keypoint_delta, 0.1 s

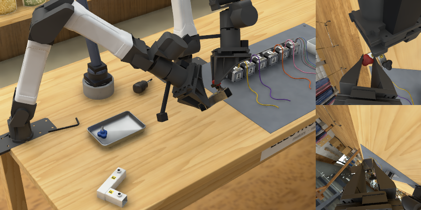R 143 891 1190, 81 58 9, -56 70 44, 25. L 175 830 1229, 3 81 -58, -9 58 81, 27. Camera 986, 1 60 80, 100 -2 0

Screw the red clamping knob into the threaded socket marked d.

R500500500495507505506493496 L499488479520512544488535544
